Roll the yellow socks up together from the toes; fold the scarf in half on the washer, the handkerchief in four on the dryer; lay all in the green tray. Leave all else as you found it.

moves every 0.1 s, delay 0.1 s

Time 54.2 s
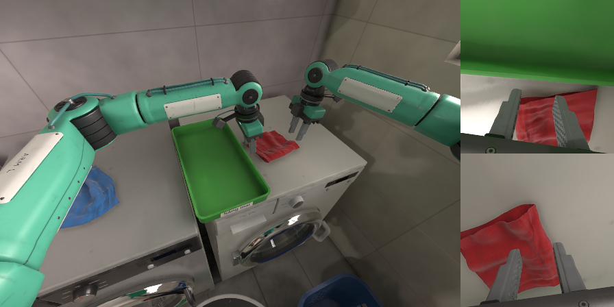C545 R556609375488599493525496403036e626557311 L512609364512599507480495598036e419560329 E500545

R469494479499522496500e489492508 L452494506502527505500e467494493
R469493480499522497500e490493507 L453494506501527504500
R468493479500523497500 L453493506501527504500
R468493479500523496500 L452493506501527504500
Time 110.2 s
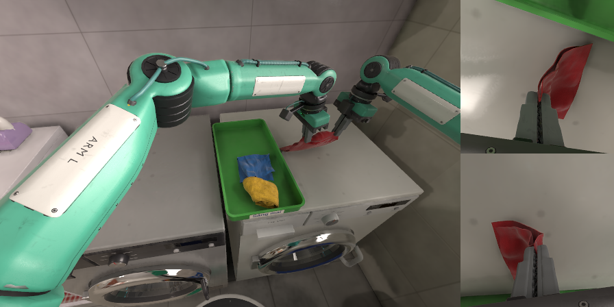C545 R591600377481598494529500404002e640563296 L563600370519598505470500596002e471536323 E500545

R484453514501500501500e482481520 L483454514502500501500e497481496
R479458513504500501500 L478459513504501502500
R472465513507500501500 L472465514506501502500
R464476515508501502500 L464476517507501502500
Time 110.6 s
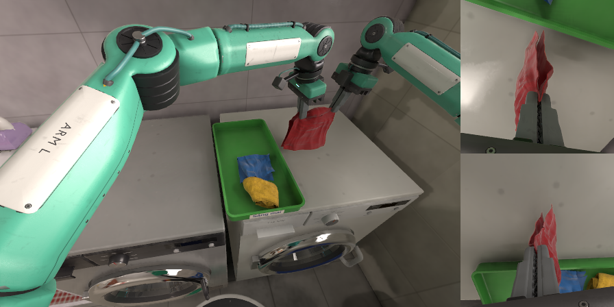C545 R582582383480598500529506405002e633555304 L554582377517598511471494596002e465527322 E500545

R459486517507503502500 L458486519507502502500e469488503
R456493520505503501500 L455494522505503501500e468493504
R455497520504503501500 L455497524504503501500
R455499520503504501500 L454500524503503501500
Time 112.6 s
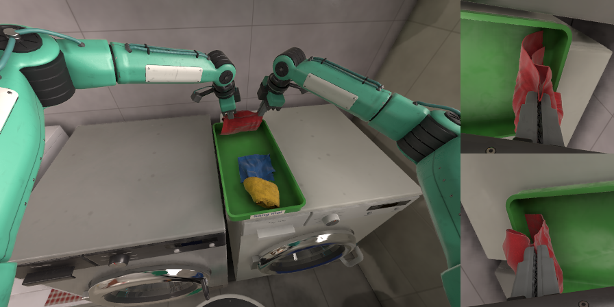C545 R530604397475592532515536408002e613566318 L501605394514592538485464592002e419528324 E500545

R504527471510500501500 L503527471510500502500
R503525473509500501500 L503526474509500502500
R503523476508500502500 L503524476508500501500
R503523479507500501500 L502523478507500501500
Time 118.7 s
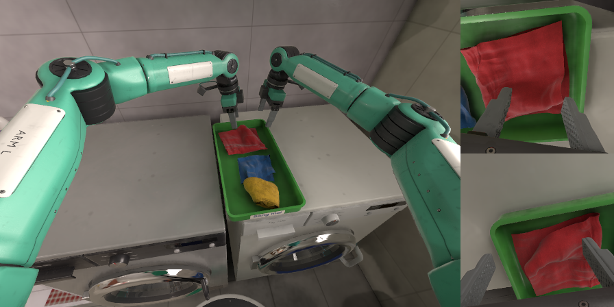C545 R536606402484599498515500401099e597562326 L506608397516599502520495598057e434542329 E500545

R518499501501500496500 L509501504503524505500e528507502
R518499501501500496500 L509502504503524505500
R518500501501500495500 L509503504503524505500
R517501501500500495500e499495501 L509504503502524505500
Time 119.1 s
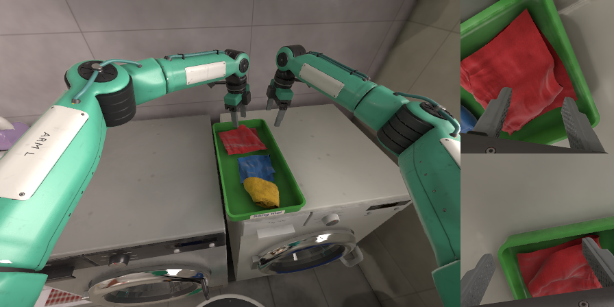C545 R544606403491600499515501401099e600561325 L510609400509600501555494583057e444544330 E500545

R517502501500500495500 L509505503501524505500
R517502501501500495500 L508505503501524505500
R515502501501500495500 L507508503501521504500
R512501501501501496500 L505512502501517503500
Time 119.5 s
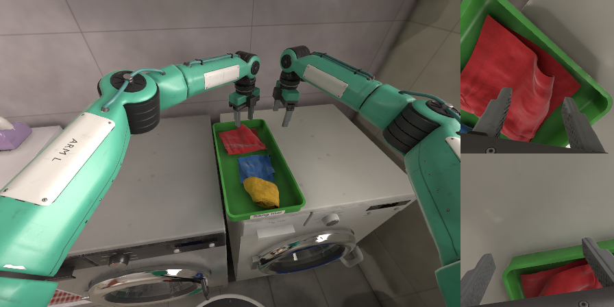C545 R552608404498600500515500401099e601559324 L514612402501600500581499559057e455549329 E500545

R506501500 L502517500500510501500
L500521499500503500500
R499499499 L499518499e509511499
L499513498501500500481
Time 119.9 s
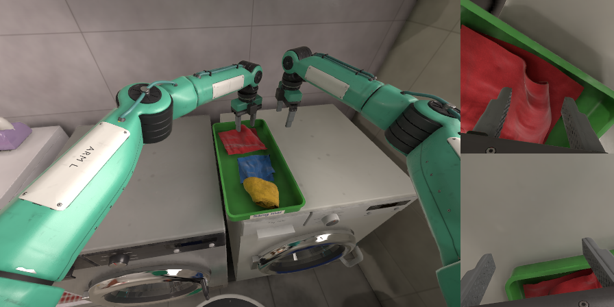C545 R554609404500600500514500401099e602559324 L515621403500600500586500551057e459554329 E500545

L499505499
L499501498500500500500
hold
L499499498500500500480
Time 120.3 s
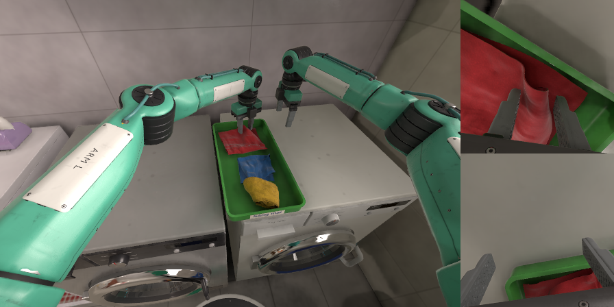C545 R554608404500600500514500401099e602559324 L515622403500600500586500551038e459554329 E500545

hold
L499498498500500500491
L499498498500500500491
L498499498500500500495
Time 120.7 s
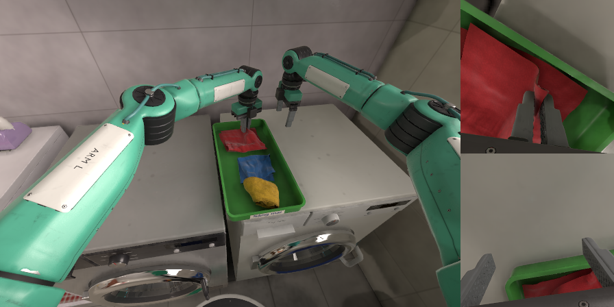C545 R554608404500600500514500401099e602559324 L515622403500600500586500551008e460554329 E500545

hold
hold
L498497498502500498500
L498494498503500495500
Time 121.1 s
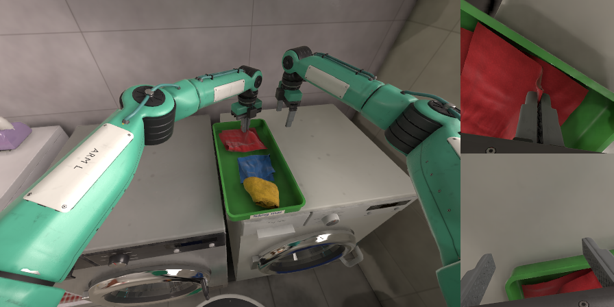C545 R554608404500600500514500401099e602559324 L515622403501600501586499551002e457554329 E500545

L496491498505500492490
L495489497506500490500
L495487497507500488500
L497488497507500486500
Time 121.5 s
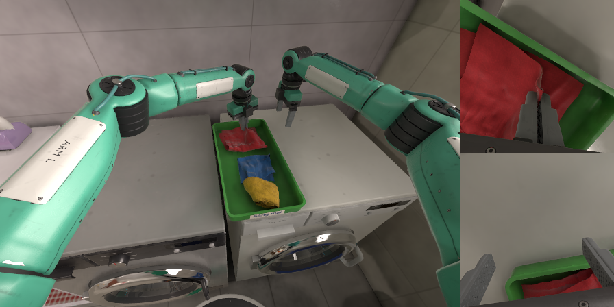C545 R554608404500600500514500401099e602559324 L514618402515598510585482550002e441549330 E500545

L498490498507500486500
L499491499508500487500e469501498
L500493499507500487500e474503498
L500493499506500488500
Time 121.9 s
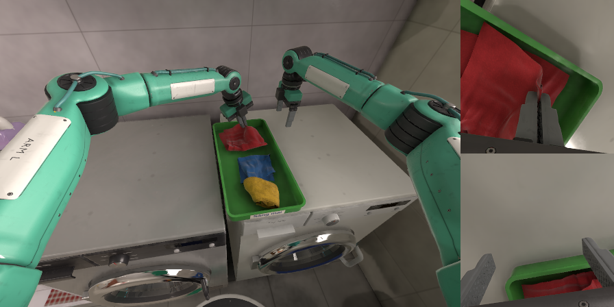C545 R554608404500600500514500401099e602559324 L514615402534592521579460547002e426549329 E500545

L500494499505500491500
L500496499504500494500
hold
hold
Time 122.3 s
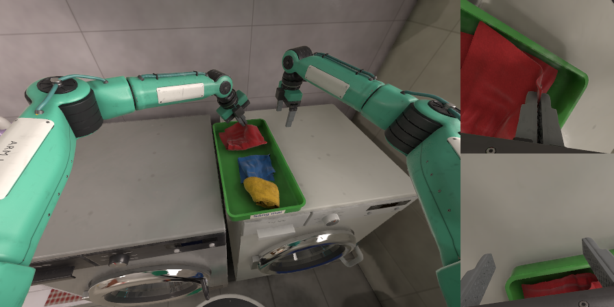C545 R554608404500600500514500401099e602559324 L514613402543587526575450544002e420550329 E500545

L499498499
hold
hold
hold
R498499499500500503500
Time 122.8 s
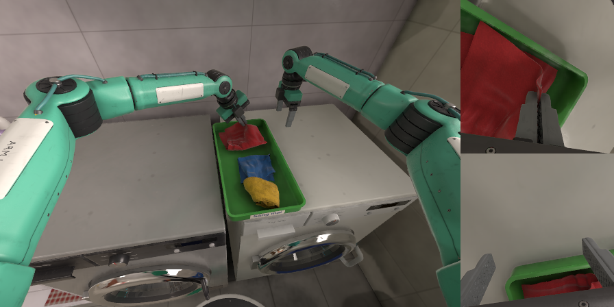C545 R554608404500600500514500401099e602559324 L514613402543587526575450544002e420550329 E500545

R495500500499500507500
R492502502498499513500
R488502503498499517500
R488502503497500519500
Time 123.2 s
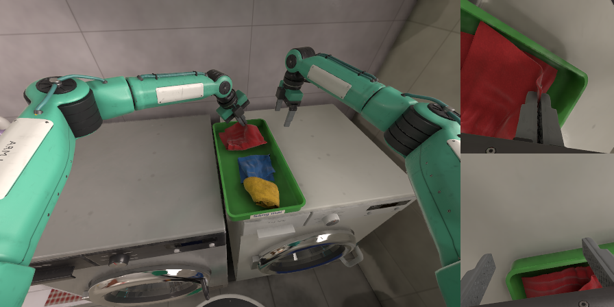C545 R551609405485599498515500401099e603563324 L514613402543587526575450544002e420550329 E500545

R488502502497500519500
R491501502498500514500
R494501501499500509500
R496499500500500505500
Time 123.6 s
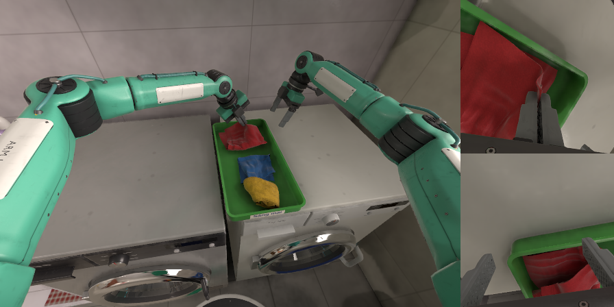C545 R547610407462592494515500401099e602568323 L514613402543587526575450544002e420550328 E500545

hold
hold
R499499498
hold
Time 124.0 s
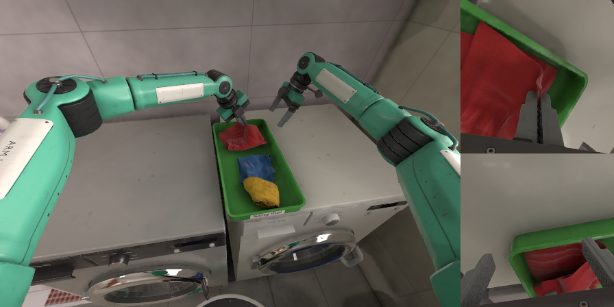C545 R546610407459591494515500401099e602569323 L514613402543587526575450544002e420550328 E500545

L500500499
L501501500500501500500
L503503501500503500500
L506507502500505499500
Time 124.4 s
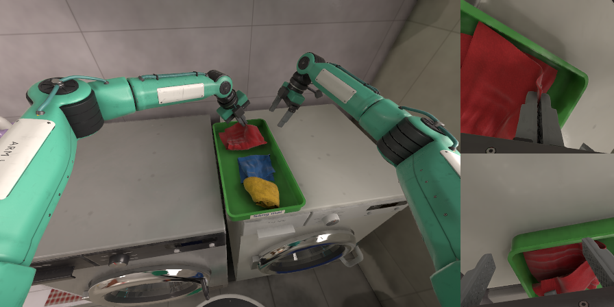C545 R546610407460591494515500401099e602569323 L515614402543587525576450543002e421551329 E500545

L508510504501507499500
L508511505501508500500
L506511504500508501500
L503511503499508503500
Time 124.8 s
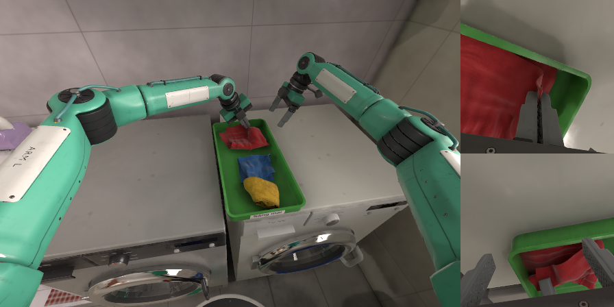C545 R546610407460591494515500401099e602569323 L518619405545587519580451534002e427557330 E500545

L498510503498508506500
L495509501497507510500
L492508500497506513500
L492506499497505515500
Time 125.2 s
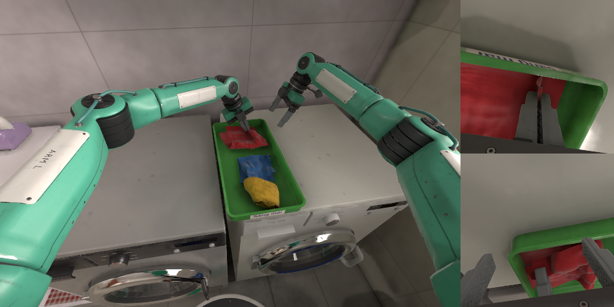C545 R546610407460591494515500401099e602569323 L516624406534593511590464527002e436559331 E500545

L492505498496504515500e537497500
L493504498496503515500e539498498
L494503498497503514500e538502497
L496503498498502511500e533504497
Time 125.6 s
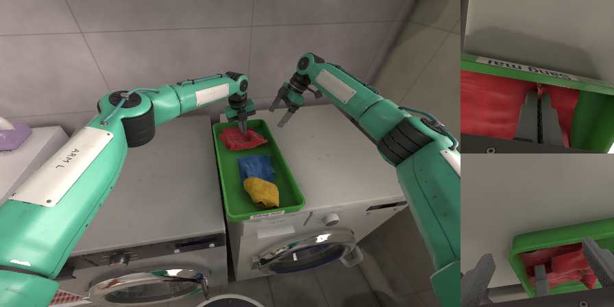C545 R546611407460591494515500401099e602569323 L514626406513599504596486523002e450558330 E500545

L496502499498501507500
L496502499499501504500
hold
L498502498
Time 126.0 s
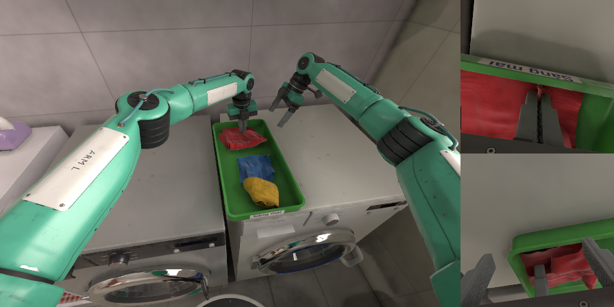C545 R546610407460591494515500401099e602569324 L513626406507600502597493521002e456558330 E500545

hold
hold
L498501497500500501500
L498500496499501503500
L498499495499502504500
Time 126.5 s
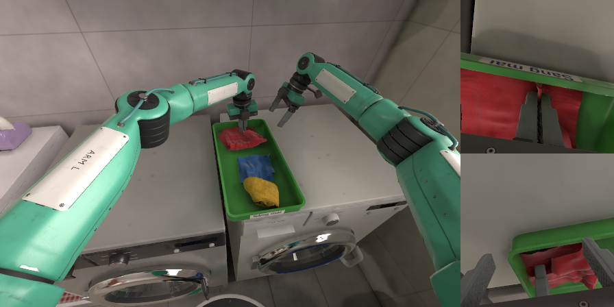C545 R546610407460591494515500401099e602569323 L513626406505600501598495521002e457557329 E500545

L498499494499502504500
L498501495499502504500
L499502496500501503514
L502502497
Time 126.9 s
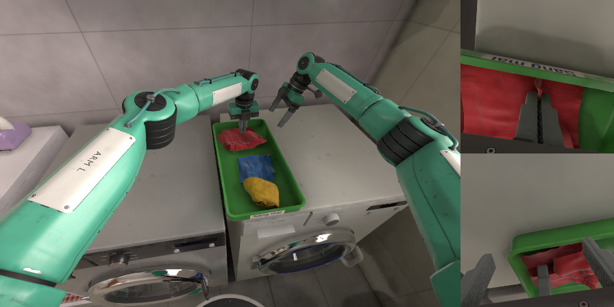C545 R546610407460591494515500401099e602569323 L513626404499600500598501518006e460557329 E500545

L505501499500500500526
L508499500
L509498499500500500516
L507498499
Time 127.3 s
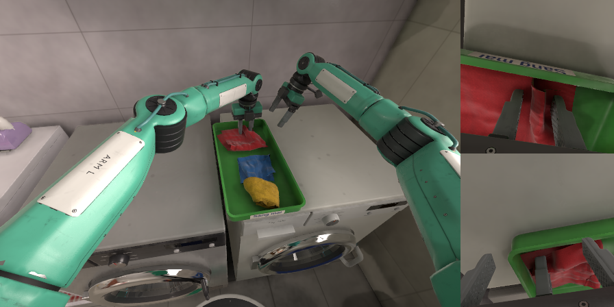C545 R546610407460591494515500401099e602569323 L517626405499600500598501518048e467560327 E500545

L506499499501500500508
L505499498
L503498498
L501495497500500499500
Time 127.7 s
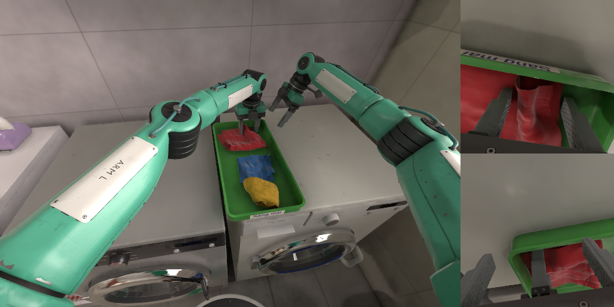C545 R546610407460591494515500401099e602569323 L520626406499600500598501518056e474562324 E500545

L498492496
L494486496501500499500
L492479494501500497500
L487474492501500495500
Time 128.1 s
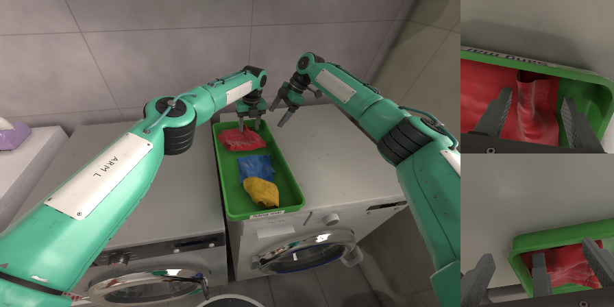C545 R546610407460591494515500401099e602569323 L518621405501600501598499518056e465556327 E500545

L484471489501500494500e455477509
L482470488501500493500e456477506
L483472489501500493500e462482503
Re496497502 L487479492500500495500
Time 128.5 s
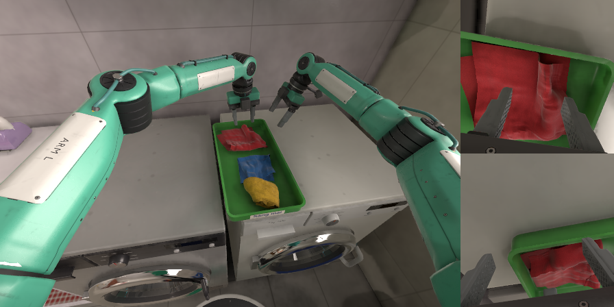C545 R546610407460591494515500401099e602569323 L512608401511599503598489518056e444545330 E500545

L491486494500500497500
L496493496
L498497498
L499499499
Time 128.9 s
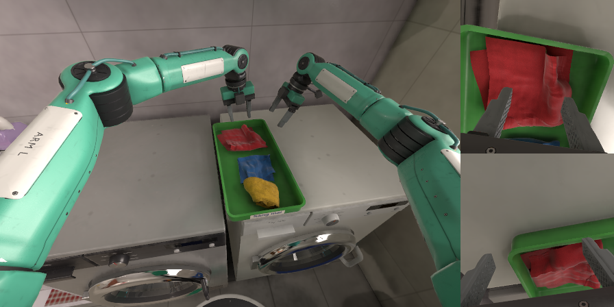C545 R546610407460591494515500401099e603568323 L510605400513599503597486518056e439543330 E500545

hold
R500498498500500499492 L498499498500499500500
R502496495500500498500 L494497494499496500500
R505492490501500496491 L488494489499492501503
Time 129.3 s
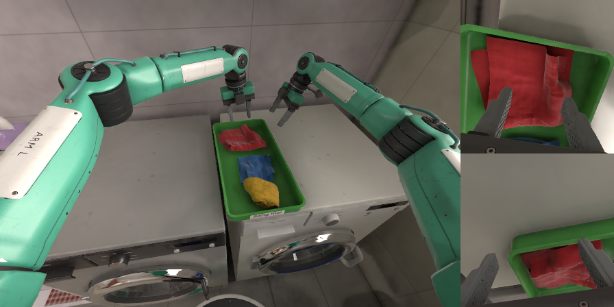C545 R547610406461592494515500401091e603568323 L509605399513599503597487521056e438543329 E500545

R510487483501500493500 L479489481498486502500
R514483478502500490500 L472485473497481503500
R516480476502500489500 L468483470497478503500
R518480474501500488500 L466482469497477503500e465479489
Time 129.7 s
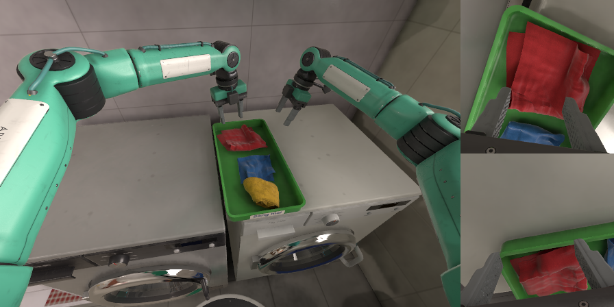C545 R553604398474596497515501401082e613564319 L498599389509600503588491547059e423536327 E500545

R518480474501500488500 L465483468497477504500e467476486
R517480475502500489500 L466483468498476504500
R517480476502500489500 L467483469498477504500
R516482477501500489500e512485491 L469484472498479503500
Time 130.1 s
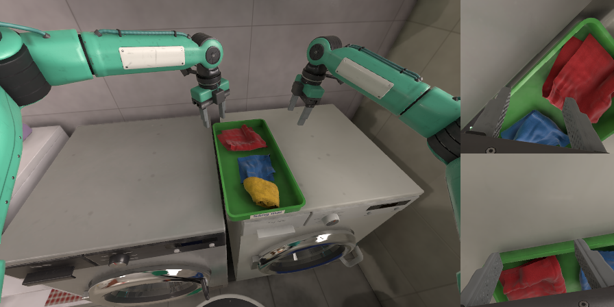C545 R561595387491600500515501401082e621558314 L484592375503600502566497575059e407525320 E500545

R512486482500500492500 L476489479498484503500
R507490488500500495500 L485493486499489502500
R504496495 L493496493499495501500
R501499498500500499500
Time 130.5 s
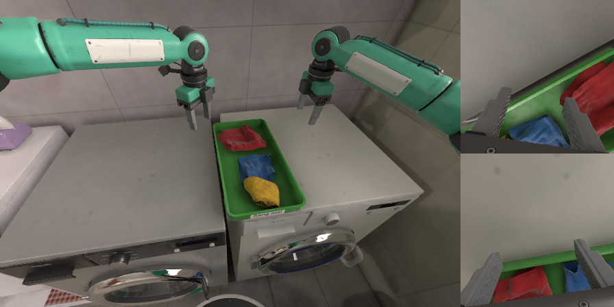C545 R565591382500600501515501401082e624554312 L477589369500600501552499585059e401522316 E500545

hold
L500499499500500500500
hold
hold
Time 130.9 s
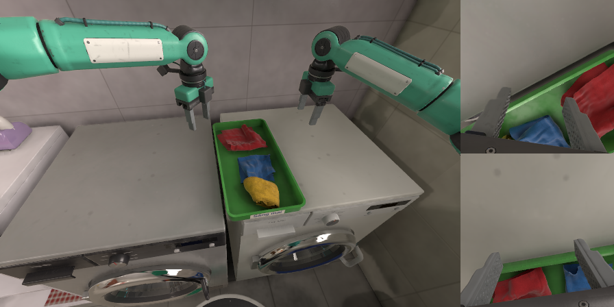C545 R565591382500600500515500401082e624554312 L477588369500600500552500585059e401522316 E500545

hold
hold
hold
hold
